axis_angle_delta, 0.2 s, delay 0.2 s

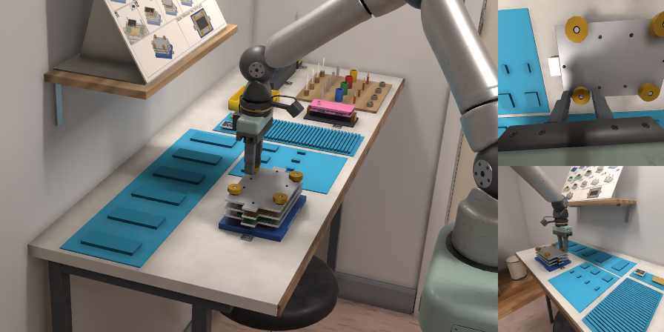R 548 -135 80, 0 0 -100, -3 100 0, 36. Camera 67 1387 839, 28 -86 -43, -94 -33 5

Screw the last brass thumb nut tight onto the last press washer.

position: 0.0 0.0 0.0; rotation: 0.02 0.01 -1.00 0.6; gripper: 1.8
